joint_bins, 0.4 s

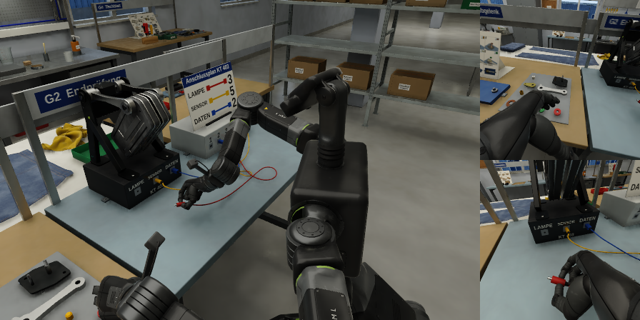R joints 108 25 -110 123 -133 83 -14, 484 -31 62, 37 48 -79, 69 -72 -11, 2, tips 17 34 106, 19 58 108, 6 45 63, -10 43 56, -22 42 51. L joints 89 107 -74 121 -66 48 -147, 380 371 171, 11 -64 -76, -98 -17 0, 96, tips 15 12 123, 21 -106 124, 4 -106 125, -13 -107 122, -28 -104 102. Torso joints 238. Base. Camera 20 753 757, 27 -82 -50, -95 -31 0

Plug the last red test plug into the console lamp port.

119 112 146 86 154 152 166 0 128 128 128 128 128 128 128 128 128 128 128 128 128 128 128 128 128 128 128 128 128 128 255 128 128 128 128 128 128 128 128 128 128 128 128 128 128 128 128 128 128 128
